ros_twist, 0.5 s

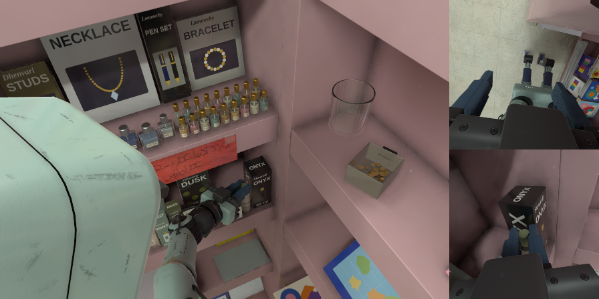R 428 -360 1049, 46 -85 -26, -88 -48 -1, 16. L 311 174 1183, 0 0 -100, 0 -100 0, 94. Camera -113 -154 1803, 66 -21 -72, -38 -92 -8

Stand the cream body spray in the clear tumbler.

right_twist: {linear: {x: -0.078, y: -0.009, z: 0.063}, angular: {x: 0.00, y: 0.00, z: 0.00}}
right_gripper: {position: 0.000}
left_twist: {linear: {x: 0.000, y: 0.000, z: 0.000}, angular: {x: 0.00, y: 0.00, z: 0.00}}
left_gripper: {position: 0.094}
